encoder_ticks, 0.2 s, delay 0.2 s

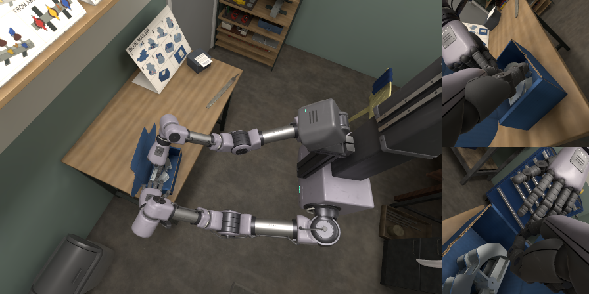R joints 69 -17 49 24 -91 -71, 710 -4 946, 29 -2 -96, 6 100 0, 0, tips 33 78 94, 26 110 121, 5 40 64, -11 38 59, -27 36 54. L joints 65 1 61 40 -106 -79, 694 173 952, 28 -1 -96, 2 100 0, 33, tips 67 -93 82, 29 -136 104, 5 -145 110, -18 -125 114, -39 -96 102. Torso joints 316. Base. Camera 478 337 1940, -4 -43 -90, -99 -12 10
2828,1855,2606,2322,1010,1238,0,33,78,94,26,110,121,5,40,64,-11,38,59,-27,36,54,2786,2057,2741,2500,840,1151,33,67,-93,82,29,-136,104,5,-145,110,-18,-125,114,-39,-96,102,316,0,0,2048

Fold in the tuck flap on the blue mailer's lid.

2827,1855,2607,2322,1010,1238,0,32,78,95,27,110,121,5,40,64,-11,38,59,-27,37,54,2786,2057,2741,2500,840,1151,0,52,-90,89,28,-123,115,5,-68,121,-15,-90,122,-40,-102,100,316,0,0,2048
